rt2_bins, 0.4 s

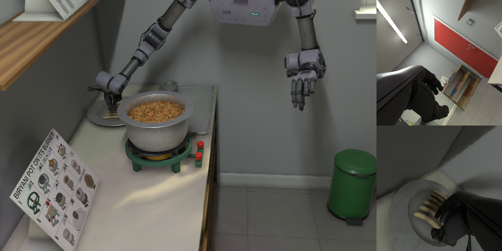R 195 -633 82, 2 1 -100, -95 -31 -2, 21, tips 15 29 124, 22 65 125, 5 65 125, -11 40 66, -27 38 60. L 497 322 401, 64 17 -75, -76 20 -61, 34, tips 15 -23 124, 23 -71 126, 5 -72 126, -11 -40 66, -27 -38 59. Base. Camera 1876 469 1122, -80 -33 -51, -36 93 -4

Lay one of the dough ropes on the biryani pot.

0 108 138 113 126 131 119 198 128 128 128 128 128 128 128 128 128 128 128 128 128 128 128 128 128 128 128 128 128 165 128 128 128 128 128 128 128 128 128 128 128 128 128 128 128 128 128 128
